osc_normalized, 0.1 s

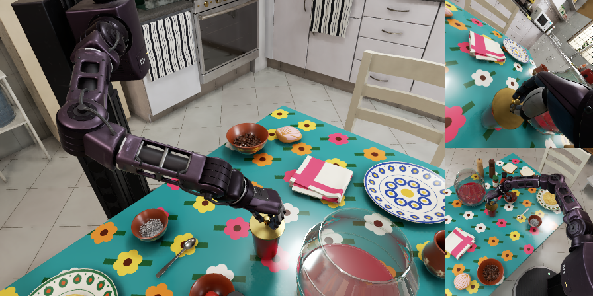R 467 -491 130, 6 3 -100, 98 17 7, 11, tips 13 28 104, 18 51 106, 3 52 105, -11 46 102, -23 47 92. Camera 417 -933 693, -6 78 -62, 100 2 -8

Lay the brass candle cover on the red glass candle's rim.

[-0.001, 0.000, -0.004, 0.000, 0.000, 0.000, 1.00, 0.000, 0.000, 0.000, 0.000, 0.000, 0.000, 0.000, 0.000, 0.000, 0.000, 0.000, 0.000, 0.000, 0.000, 0.000]
